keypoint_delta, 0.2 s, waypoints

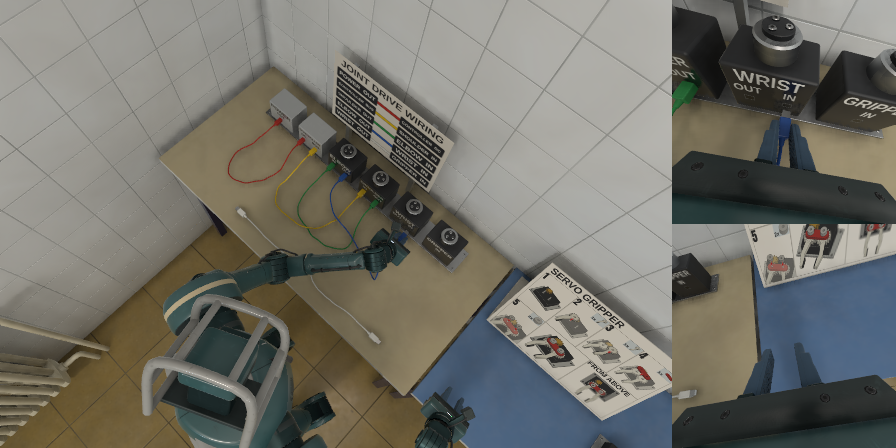R 358 1332 15, 48 71 51, 73 0 -69, 30. L 252 1414 491, 49 69 54, 73 2 -68, 15. Base. Camera 2262, 3 93 35, 100 -3 0

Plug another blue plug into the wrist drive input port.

R500500500 L501500505491499508512501488 B500500500
